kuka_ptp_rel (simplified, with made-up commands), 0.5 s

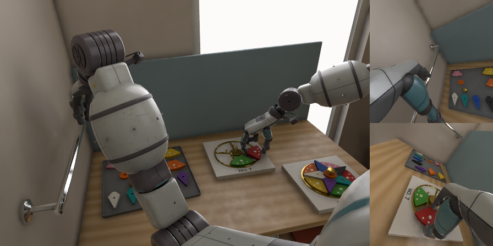R joints 51 85 -70 106 93 -28 -23, 531 -476 48, 1 1 -100, 82 57 1, 34, tips 21 20 153, 21 94 155, 9 56 80. L joints 54 -10 -6 106 -10 -115 3, 723 70 361, 0 0 -100, -100 0 0, 119, tips 21 14 152, 30 -130 154, 6 -130 154. Torso joints 561. Base. Camera 104 377 723, 60 -63 -50, -74 -67 -5

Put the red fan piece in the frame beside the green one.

R: PTP_REL {A1 0.01, A2 -0.03, A3 0.00, A4 -0.05, A5 0.04, A6 -0.02, A7 -0.05}
R: GRIP(41.0)
R: SET_thumb({thumb_x 0.2, thumb_y -7.0, thumb_z 0.1})
R: SET_index({index_x -0.1, index_y 6.7, index_z 0.2})
L: PTP_REL {A1 0.01, A2 -0.01, A3 -0.01, A4 -0.05, A5 -0.01, A6 0.02, A7 0.01}
